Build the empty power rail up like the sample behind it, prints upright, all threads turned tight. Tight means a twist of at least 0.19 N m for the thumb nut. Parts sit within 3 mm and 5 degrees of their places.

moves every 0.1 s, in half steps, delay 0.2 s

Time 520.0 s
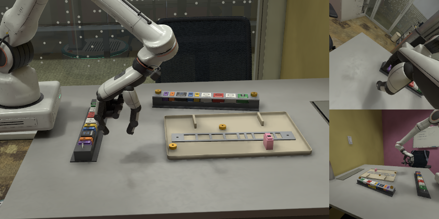C525 R460657556499600500400499501031t521530676i521603678m509561605r486557594l470555585e413544603

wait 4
Rt500499501i500501501
Rt500491502i501511502m499501511
Rt500476503i504524503m498510538
Rt500466500i509535500m497546564
Rt500466497i508528498m497578557
Rt500477496i508520496m501564531
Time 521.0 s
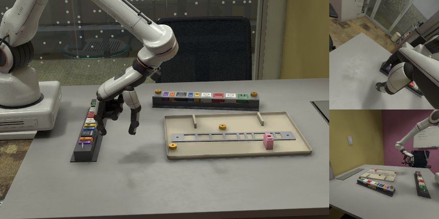C525 R460657556499600500400499501048t521520678i523616680m508562621r486557594l470555585e413544603

Rm504538505
Rm503518500
hold
hold
hold
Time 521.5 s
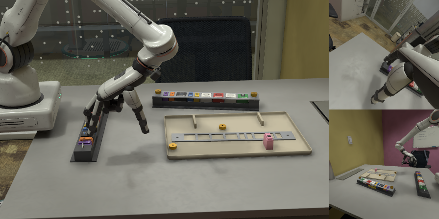C525 R460657556499600500400499501136t521485675i533649677m508643678r486557594l470555585e413544603

R517500509500494500500t500505501i500499500m500499499
R538502517500488500500t500512502i500494501m500493500
R556502525500482500500t500516501i500488501m500488500
R571502530500476500500t500513500i500486500m500488500
R585504536499466499500t500510500i500488500m500488500
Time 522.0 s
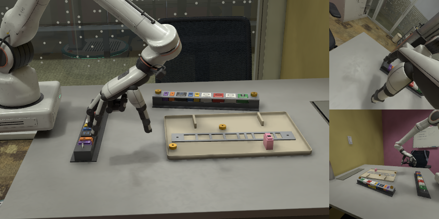C525 R464657557499600500400499496135t521490676i533646678m509647678r486557594l470555585e415545604

R595504540500458497500t500511500i500489500m500488500
R600504543500452497500t500514500i500487500m500488500
R600504541500448497500t500513500i500488500m501488500
R602504542500444497500t500510500i500488500m501488500
R602504542500442497500t500509500i500488500m500488500
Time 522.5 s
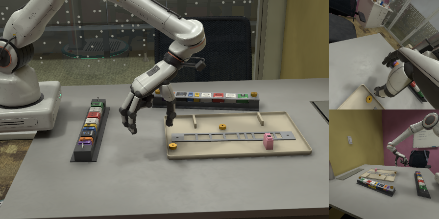C525 R487658567498600500407498464093t521511677i533624678m508626678r486557594l470555585e427553610

R600504541500442497500t500508500i500489500m500488500
R602504542499442496500t500502500i500499500m500498500r500500499l500500499
R602504542500444494500t500498500i500499500m500499500r500501500l500500499
R603502541502444496500t500498500m500499500l501500500
R602502539502448496500t500506499i500495499m500494499r500500499l500500499
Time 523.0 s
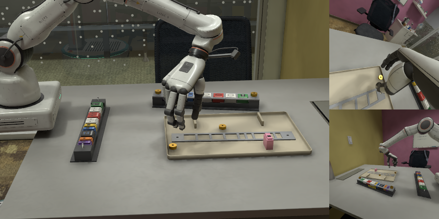C525 R516660578498600500439498421062t521525677i533608678m509609678r486557594l470555585e436561620

R600506541500450494500t500502500i500498500m500498500r500499500l500500501
R600512541500454494500t500504500i500498500m500498500r500499500l500501500
R593520536502460496500t501509499i500495500m500496499r500501497l501501498
R568538527502472496500t500502500i500499500m500499500r500501500l501500500
R545550516500482494500t500498500i500501500r500500501l500499501
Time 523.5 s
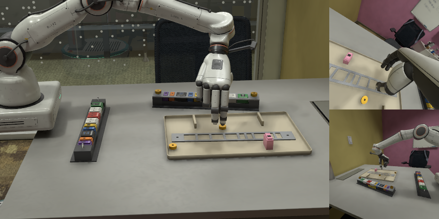C525 R544662589498600500482499402059t521526677i533606678m509607678r486557593l470556585e445574626

R520546506m500502501
R506536500500496497500i500502500
R500518497
hold
R499498499
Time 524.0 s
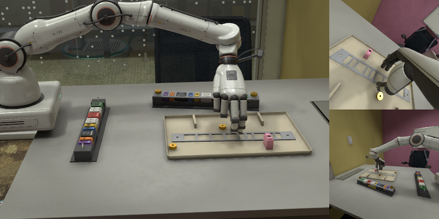C525 R555674594499600500498499400057t521527676i533606678m509606678r486557594l470555585e450585628

hold
hold
hold
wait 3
R494508500
R492520500500500497500
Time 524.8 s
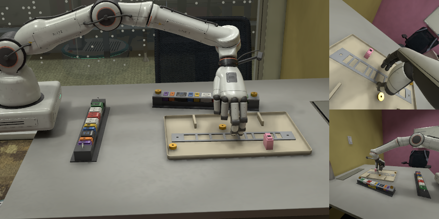C525 R555675593499600500498500400058t521527676i533606678m509606678r486557594l470555585e450585628

R492526500
R494522500
R499518499
R500512500
hold
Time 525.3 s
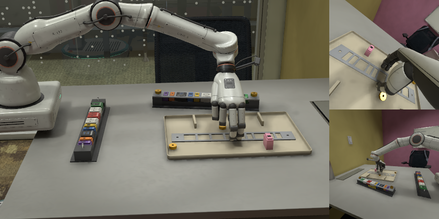C525 R554681593500600500498500400058t521527676i533606678m509606678r486557594l470555585e450585628

R497502500
Rt500503500i500498500m500497500
Rt500505500i500496500m500495500
Ri500496500
Rt500504500i500496500m500495500
Rt500504500i500496500m500499500
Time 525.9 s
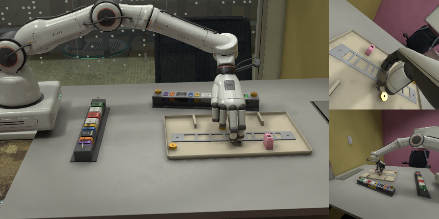C525 R554682593500600500498500400054t521529676i533604678m509603678r486557594l470555585e450586628

Ri500496500m500501500
Rt500504500i500496500
Ri500499500m500498500
Rt500506499i500498499m500496499r500501498l501501498
Rt500507499i500497499m500494499r500501497l501501497
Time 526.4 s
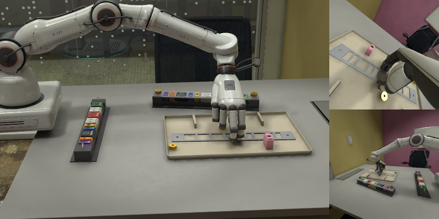C525 R554681593501600500498500400046t521533677i534599678m509602678r486557594l470555585e450586628

R497502500t500506499m500496499r500501496l501501497
Rl500500497
Rt500504499i500498500m500497499r500500498
Rt501504499i500498500m500496499r500501498l500500498
Rt501505499i500497500r499501498
Rt501506499m500495499r499501498l500501498
Rt501507499r500500498
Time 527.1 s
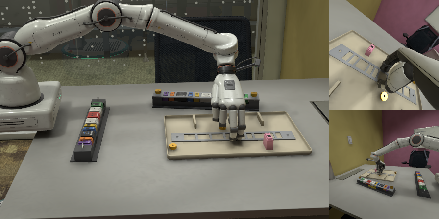C525 R554681593501600500498500400038t521538676i534596677m509598677r486558588l470557580e450586628

Rt501508499i499497500m499495499
Rt501509498i499497499m499494498r500501498l501500499
hold
Rt501511497i500496499m500493498r500501498l501500498
R496500501
R496484501t502513497i499495499m500492498r500501498l500501498
R497464500
R499436499t502515496i499494498m500491497r499501498
R494420500500502500500
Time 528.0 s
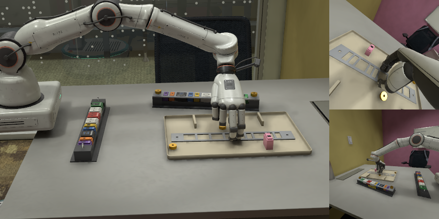C525 R554681593500600500498500400036t521539676i533594677m509598678r486559584l470558576e450585628

R469422504500508500500t502517496m499490497l500500499
R437436509500518500500
R410458512500526500500t503519495i499493498m499489496r500501498l501501498
R395480516501532501500
R389494516500536503500t503520494i499492498r500501498l500501499
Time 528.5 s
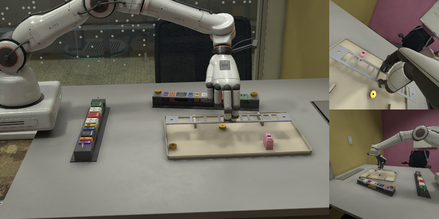C525 R547663594501600500491500400036t520539676i533594677m509598678r485560582l469558575e444572628

R389498516500538503500
R388498514500542503500
R390498514500544503500
R389500516501544504500
R386500516501546504500
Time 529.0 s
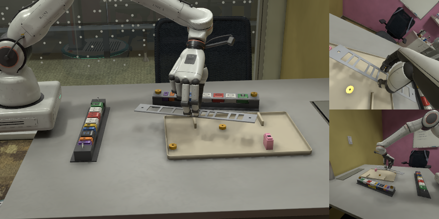C525 R518660599502600499458500409036t520539676i533594677m509598678r486561580l468560573e431555630

R390500514501546504500
R390500514501548504500
R388500514501548504500
R388498514500548503500
R390498514500546503500
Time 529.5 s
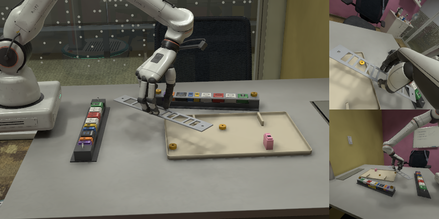C525 R489660603502600499424501435036t520539676i533594677m509598678r486561580l468560573e420545629

R389498516501544504500
R389500516501542504500
R389500516501540504500
R393500514501536504500
R398502513500532503500
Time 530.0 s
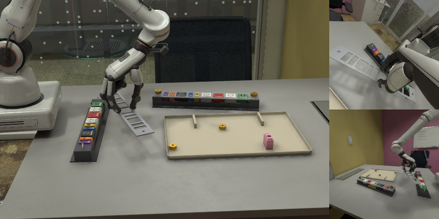C525 R459660608501600498404501471036t520539676i533594677m509598678r486561580l468560573e405536626

R413508512500526503500
R427512510501520501500
R453516505503512503500
R472518502501508504500
R487514501
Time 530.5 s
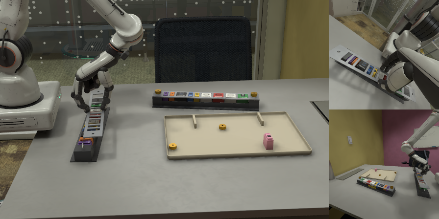C525 R434662611501600498400501498036t520539676i533594677m509598678r486561580l468560573e389530625

hold
R500498500500500500500
hold
hold
hold
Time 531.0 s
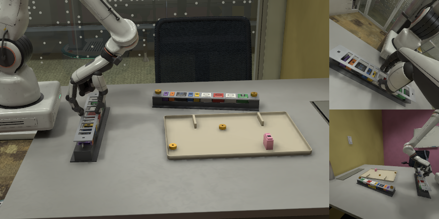C525 R431665612499600498400499502036t520539676i533594677m509598678r486561580l468560573e390530625

hold
hold
hold
R500508497503504500500
R502514496506506500500
R502510496504504502500
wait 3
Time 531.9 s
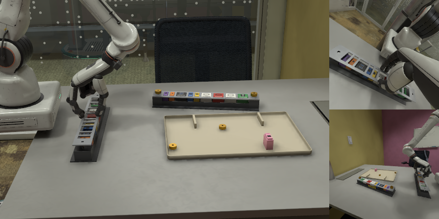C525 R431667611498600501400498505036t520539676i533594677m509598678r486561580l468560573e393531624

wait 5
R497500500
R497500500500502500500
R497504500
R499510499
R499514499
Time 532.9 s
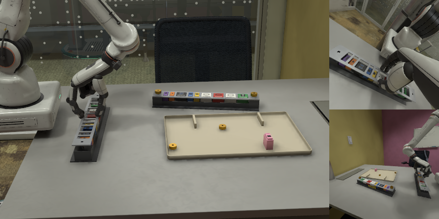C525 R431668612499600501400499505036t520539676i533594677m509598678r486561580l468560573e393531624

R500512500
R499512501
R500510500
R499506499
hold
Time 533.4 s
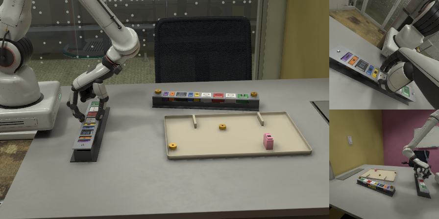C525 R431671612498600501400498505036t520539676i533594677m509598678r486561580l468560573e395532624

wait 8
R499500501t503520495r500500499l500500499
Rt503511497i500498499m500494497r500499502l501499502
Rt502496500i500508501m500504499r500497508l501498504
Rt501485501i501515501m500511500r500499509l502495508
Rt501483501i501515501m500512501r500499506l501497508
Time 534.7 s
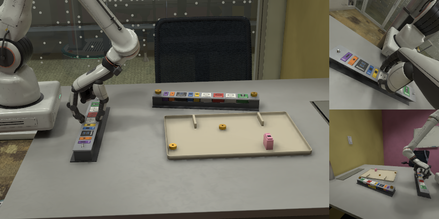C525 R431672612499600501400499505036t520539676i533594677m509598678r486560581l469559574e396532624

Rt500484501r500500503l501499506
Rt500495500r500500503l500501504
Rr500500503
Rt500502500
Rr500499502l501500501
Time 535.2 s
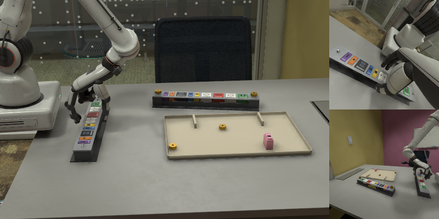C525 R431672612498600501400498505068t521521677i534610678m509611678r486559591l469556584e396532624

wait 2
R499480499t500506500i500495500m500494500r500499501
R504462499500498500500t500511500i500489500m500488500
R527456500500492500500t500512500i500488500m500487500
R551460499500482500500t500510500i500494500m500494500
R579472500499472501500t500503500i500495500m500495500
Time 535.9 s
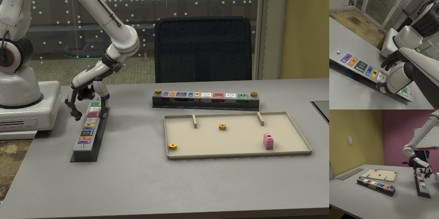C525 R431668611499600501400499505056t521528677i534605678m509605678r486557594l470556585e393531624

R598486499499464501500t500503500
R608496501500458500500t500504499i499497500m500496499r500500499l500500499
R610500498500454497500t500501500i500499500m500499500r499500500
R610502498500452497500r499500500
R609500500500448497500m500501500r500500501
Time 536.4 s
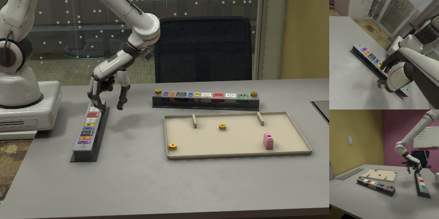C525 R453662611497600501403498477036t521538677i534595678m509595678r486557594l470556585e404535626

R609500500499444496500
R608500498499444496500
R609498500499444496500
R609498500499444496500
R609498500500442497500
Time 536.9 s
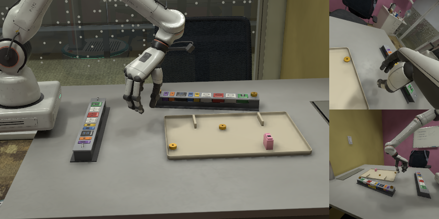C525 R482662611497600500425498434036t521538677i534595678m509595678r486557594l470556584e418544631

R609498500500442497500
R608498498500446494500
R609500500500448494500
R610500498502450496500
R608500498502452496500
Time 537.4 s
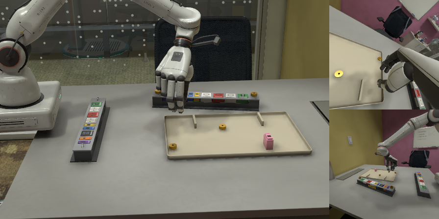C525 R512662610497600499468499405036t521538677i534595678m509595678r486557594l470556584e427551634

R606506497500458494500
R596518498500464494500
R572534498500474494500
R545546499500482494500
R520546501
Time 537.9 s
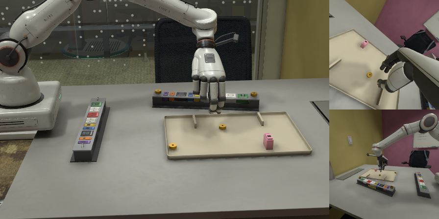C525 R541664610498600500509500400036t521538677i534595678m509595678r486557594l470556584e438563634

R506538500
R499520499500500497500
hold
hold
hold
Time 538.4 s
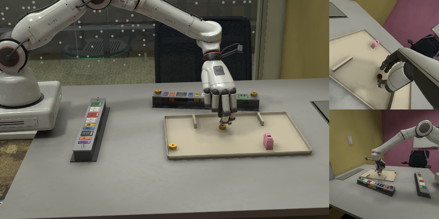C525 R547675610499600499517500401036t521538677i534595678m509595678r486557594l470556584e442569635

hold
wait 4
R496508498
R494520497
R494526497
R499522499
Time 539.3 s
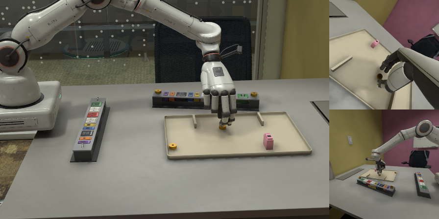C525 R547676610500600499516499401036t521538677i534595678m509595678r486557594l470556584e442569634

R499516499
R499512499
hold
R497500500
Rt500503500i500497500m500497500
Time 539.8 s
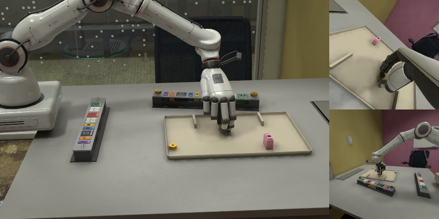C525 R546681609500600499516499401036t521538677i534595678m509595678r486557594l470556584e443571634

Rt500505500i500495500m500495500
Rt500505500i500495500
Rt500505500i500495500m500495500
Rt500504500i500495500m500495500
Rt500505500i500495500m500495500
Rt500505500i500495500m500495500
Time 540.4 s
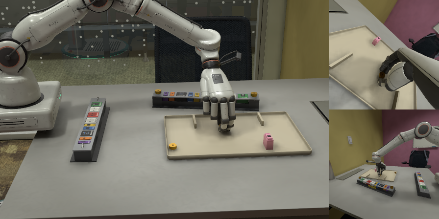C525 R546681610500600500516500401026t521543677i534589678m509590678r486557594l470556584e443571634

Rt500501500i500495500m500499500
Rt500504499i499498499m500499499r500500499
Rt500509497i499497498m500497498r500501497l500500498
Rt501515496i498496498m499494498r500500496l501500496
Ri499494498m499493498r500500496l501501496
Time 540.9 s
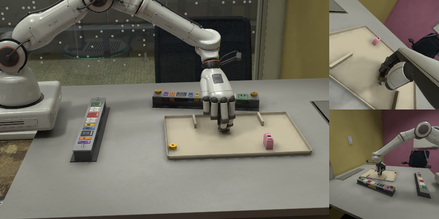C525 R546681609500600500516500401019t521545677i534584678m509586678r486557594l470556584e443571634

Ri499493498r500500496l501501496
Rm500493497r500500496l501501497
Rr500501496l501501497
Rt501513496r500501496l500501497
hold
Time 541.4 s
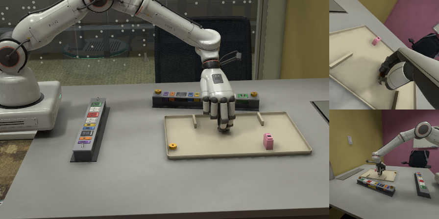C525 R546681609500600499516500401016t521547677i534584678m508585678r486557588l470557579e443571634

R500496500r500501496l500501497
R500484500
R499466499r499501497l500501497
R499448499
R497438500r499502498
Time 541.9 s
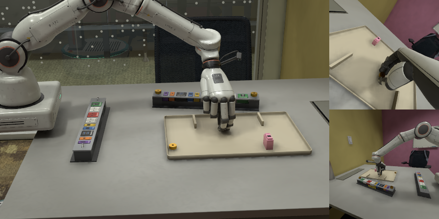C525 R546681609500600499516500401016t521547676i534584678m509585678r486558582l470559574e443571634

R497430500
R500428500
R500432500
R499446499
R497470500
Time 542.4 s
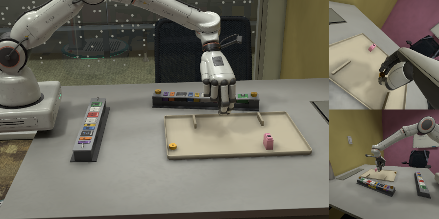C525 R546664610500600499516499401016t521547676i534584678m509585678r485560580l469559572e439564634

R499490499
hold
R499498499
hold
hold
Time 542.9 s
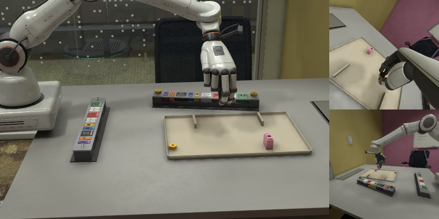C525 R546657610500600499516499401016t521547676i534584678m509585678r485560580l469559572e437562634

B496500500
B486498500
B472496501
B458494501
B449493501
B443492502
